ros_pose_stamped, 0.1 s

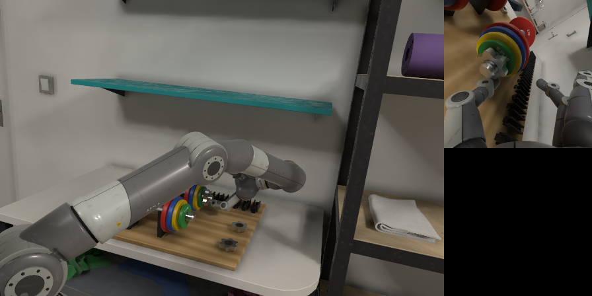R 710 -81 100, 0 93 -36, 59 29 75, 76, tips 0 -51 176, 30 119 162, 0 49 178, -30 124 158. Base. Camera -299 -486 522, 91 34 -24, 37 -92 9
pose: {position: {x: 0.7095, y: -0.0810, z: 0.1002}, orientation: {x: -0.258, y: -0.784, z: -0.537, w: 0.173}}
gripper: {position: 0.0765}
thumb: {thumb_x: 0.0000, thumb_y: -0.0507, thumb_z: 0.1761}
index: {index_x: 0.0303, index_y: 0.1188, index_z: 0.1621}
middle: {middle_x: 0.0000, middle_y: 0.0491, middle_z: 0.1782}
ring: {ring_x: -0.0303, ring_y: 0.1239, ring_z: 0.1578}
base: {forward: 0.0000, left: 0.0000, turn_left: 0.000}

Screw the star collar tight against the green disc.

pose: {position: {x: 0.6837, y: -0.0902, z: 0.0871}, orientation: {x: -0.286, y: -0.753, z: -0.569, w: 0.166}}
gripper: {position: 0.0651}
thumb: {thumb_x: 0.0000, thumb_y: -0.0437, thumb_z: 0.1752}
index: {index_x: 0.0303, index_y: 0.1231, index_z: 0.1578}
middle: {middle_x: 0.0000, middle_y: 0.0375, middle_z: 0.1767}
ring: {ring_x: -0.0303, ring_y: 0.1236, ring_z: 0.1584}
base: {forward: 0.0002, left: 0.0000, turn_left: 0.000}
